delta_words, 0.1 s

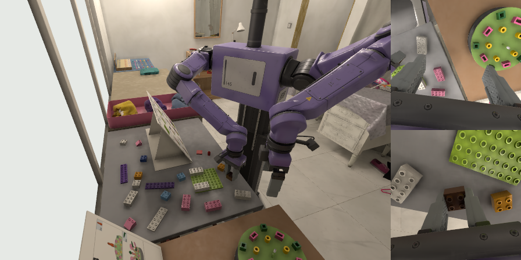R 162 624 624, 0 100 0, -69 0 72, 30. L 227 434 416, 0 100 0, -19 0 -98, 94. Base. Camera 667, 0 53 85, 100 0 0

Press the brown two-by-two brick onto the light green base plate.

R left 22 up 22 away 4 cw 10 close 10 L right 0 B500500500
